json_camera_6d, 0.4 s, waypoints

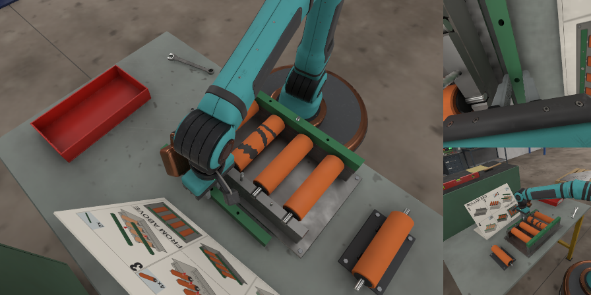R -25 99 672, 2 50 86, -69 63 -35, 22. Camera 650, -2 -50 -86
{"arm": {"position": [-0.025, 0.099, 0.672], "rotation": [0.723, 0.590, -0.359, -0.690, 0.631, -0.354], "gripper": 0.022}}

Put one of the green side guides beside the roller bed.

{"arm": {"position": [-0.025, 0.100, 0.672], "rotation": [0.723, 0.590, -0.358, -0.690, 0.631, -0.353], "gripper": 0.036}}
